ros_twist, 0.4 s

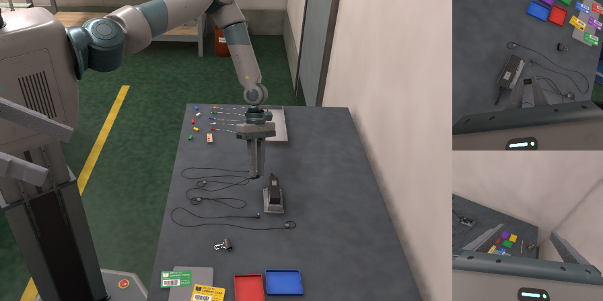R 554 -30 642, 54 71 -45, 83 -51 20, 128. L 287 609 109, 40 -25 -88, -13 -97 21, 22. Camera 1092 -116 1013, -64 48 -60, 59 81 1

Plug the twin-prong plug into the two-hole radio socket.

right_twist: {linear: {x: 0.000, y: 0.000, z: 0.000}, angular: {x: 0.00, y: 0.00, z: 0.00}}
right_gripper: {position: 0.128}
left_twist: {linear: {x: 0.021, y: 0.014, z: 0.033}, angular: {x: 0.10, y: -0.35, z: 0.56}}
left_gripper: {position: 0.000}
